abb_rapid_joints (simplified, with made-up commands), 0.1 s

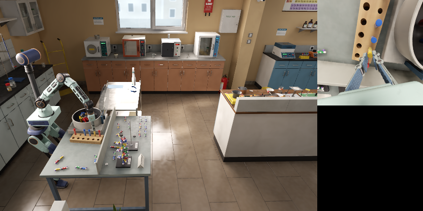R joints -6 41 -29 98 26 47 -57, 533 -134 135, 1 0 -100, -39 92 0, 18. Torso joints 340. Base. Camera 1115 -1753 1351, 4 86 -51, 100 -4 1
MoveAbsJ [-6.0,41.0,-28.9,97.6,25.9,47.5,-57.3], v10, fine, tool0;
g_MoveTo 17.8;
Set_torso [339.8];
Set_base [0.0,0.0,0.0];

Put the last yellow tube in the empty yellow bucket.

MoveAbsJ [-8.0,36.9,-30.6,97.4,23.3,51.5,-54.9], v200, fine, tool0;
g_MoveTo 13.2;
Set_base [0.1,0.0,0.0];
